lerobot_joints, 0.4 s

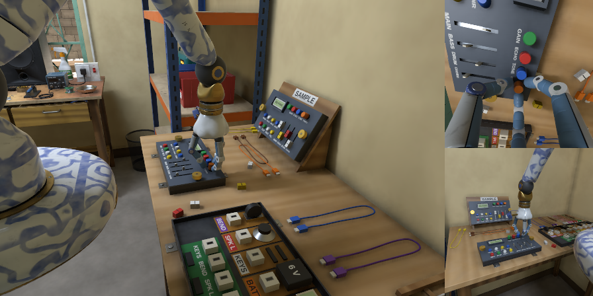R joints -35 43 -13 107 18 32 30, 468 192 48, 0 1 -100, 94 -34 0, 23, tips 0 -20 146, 16 9 146, -17 9 146. Torso joints 573. Base. Camera 269 -465 426, 30 85 -43, 95 -32 1
{"j1.pos": -35.4, "j2.pos": 42.8, "j3.pos": -13.1, "j4.pos": 107.2, "j5.pos": 17.9, "j6.pos": 31.6, "j7.pos": 30.0, "grip.pos": 16, "thumb_x.pos": 0.0, "thumb_y.pos": -19.6, "thumb_z.pos": 145.7, "index_x.pos": 16.4, "index_y.pos": 9.3, "index_z.pos": 145.9, "middle_x.pos": -17.2, "middle_y.pos": 9.5, "middle_z.pos": 145.7, "t1.pos": 573.0, "forward.pos": 0.0, "left.pos": 0.0, "turn_left.pos": 0.0}

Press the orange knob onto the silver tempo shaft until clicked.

{"j1.pos": -35.6, "j2.pos": 42.0, "j3.pos": -13.4, "j4.pos": 107.3, "j5.pos": 17.6, "j6.pos": 32.2, "j7.pos": 30.3, "grip.pos": 19, "thumb_x.pos": 0.0, "thumb_y.pos": -21.0, "thumb_z.pos": 146.4, "index_x.pos": 18.0, "index_y.pos": 10.2, "index_z.pos": 145.8, "middle_x.pos": -18.2, "middle_y.pos": 10.5, "middle_z.pos": 146.7, "t1.pos": 573.1, "forward.pos": 0.1, "left.pos": 0.0, "turn_left.pos": 0.0}
